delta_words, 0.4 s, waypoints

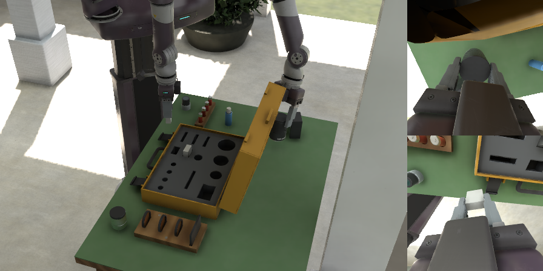R -124 1071 1426, 0 100 0, -1 0 -100, 35. L 253 1058 1358, -20 95 -23, -75 0 67, 57. Base. Camera 1177, 0 64 77, 100 0 0

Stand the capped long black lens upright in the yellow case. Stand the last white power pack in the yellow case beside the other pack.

R right 13 up 17 near 97 cw 16 close 6 L left 93 up 41 away 42 tipaway 1 cw 7 tipright 1 close 7 B500500500
